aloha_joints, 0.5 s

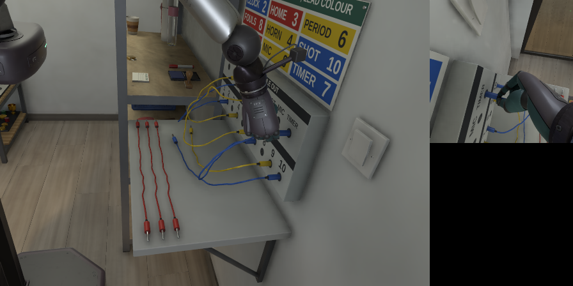R joints 24 57 -1 72 17 26 74, 696 -228 274, 57 50 -65, -3 -78 -62, 0, tips 12 41 124, 16 57 127, 6 44 64, -10 41 57, -22 41 52. Torso joints 941. Base. Camera 350 -807 607, 28 81 -51, 96 -25 13
[0.426, 0.998, -0.014, 1.263, 0.303, 0.457, 1.293, 0.00, 0.012, 0.041, 0.124, 0.016, 0.057, 0.127, 0.006, 0.044, 0.064, -0.010, 0.041, 0.057, -0.022, 0.041, 0.052, 0.941, 0.000, 0.000, 0.000]

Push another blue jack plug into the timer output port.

[0.512, 0.905, 0.050, 1.409, 0.308, 0.385, 1.185, 0.15, 0.015, 0.026, 0.124, 0.014, 0.069, 0.124, 0.006, 0.044, 0.073, -0.010, 0.041, 0.065, -0.021, 0.039, 0.058, 0.941, 0.001, 0.000, 0.002]
